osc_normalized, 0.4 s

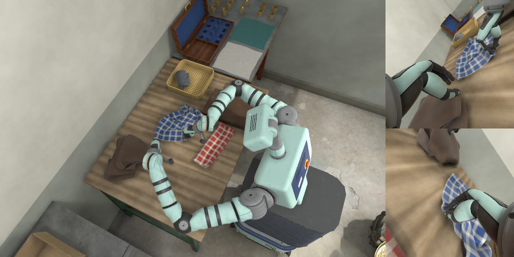R 588 4 822, 2 0 -100, 99 16 2, 0, tips 12 41 102, 16 47 104, 4 35 102. L 668 169 911, 13 -18 -97, -56 79 -23, 22, tips 13 -22 105, 18 -57 105, 4 -56 105. Base. Camera 185 601 2148, 27 -43 -86, -89 -45 -5

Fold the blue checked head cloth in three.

[0.045, 0.004, 0.178, 0.018, -0.070, 0.023, 1.00, 0.000, 0.000, 0.000, 0.000, 0.000, 0.000, 0.000, 0.000, 0.000, -0.181, 0.188, 0.098, -0.032, -0.029, -0.005, 0.46, 0.000, 0.000, 0.000, 0.000, 0.000, 0.000, 0.000, 0.000, 0.000, 0.000, 0.000, 0.000]
